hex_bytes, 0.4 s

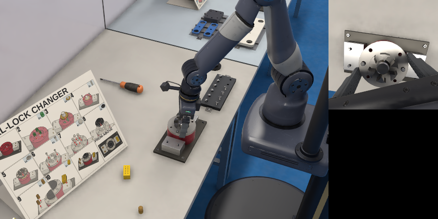R 66 999 1058, -14 99 0, 0 0 100, 99. Base. Camera 1069, 0 66 75, 100 0 0

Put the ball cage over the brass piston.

8057FB813800800800000800800800
